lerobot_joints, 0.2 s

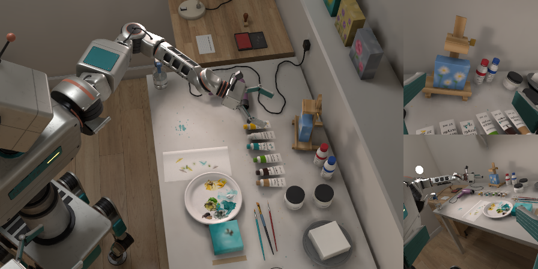R joints 49 31 2 134 -100 99 -36, 415 -121 359, 3 98 -21, 99 -5 -10, 144. L joints 113 110 -109 111 29 -27 -103, 571 742 180, 89 31 -32, 35 -94 6, 144. Torso joints 182. Camera 1042 -301 1586, -35 46 -81, 81 59 -1
{"right_j1.pos": 49.3, "right_j2.pos": 30.8, "right_j3.pos": 2.5, "right_j4.pos": 134.3, "right_j5.pos": -100.1, "right_j6.pos": 98.8, "right_j7.pos": -36.4, "right_grip.pos": 100, "left_j1.pos": 112.9, "left_j2.pos": 110.1, "left_j3.pos": -109.2, "left_j4.pos": 111.0, "left_j5.pos": 28.6, "left_j6.pos": -26.6, "left_j7.pos": -103.5, "left_grip.pos": 100, "t1.pos": 181.9}

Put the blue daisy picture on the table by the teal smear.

{"right_j1.pos": 49.3, "right_j2.pos": 30.8, "right_j3.pos": 2.5, "right_j4.pos": 134.3, "right_j5.pos": -100.0, "right_j6.pos": 98.8, "right_j7.pos": -36.4, "right_grip.pos": 100, "left_j1.pos": 114.8, "left_j2.pos": 105.7, "left_j3.pos": -113.4, "left_j4.pos": 109.6, "left_j5.pos": 27.2, "left_j6.pos": -39.6, "left_j7.pos": -94.0, "left_grip.pos": 100, "t1.pos": 181.9}
